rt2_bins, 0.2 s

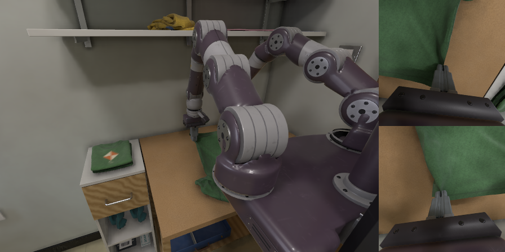R 531 -111 887, -1 0 -100, 0 100 0, 3. L 508 123 881, -1 0 -100, 0 100 0, 3. Base. Camera -170 399 1322, 83 -31 -46, -35 -94 0

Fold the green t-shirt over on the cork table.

0 139 130 111 129 128 130 255 138 130 112 128 127 129 255 128 128 128
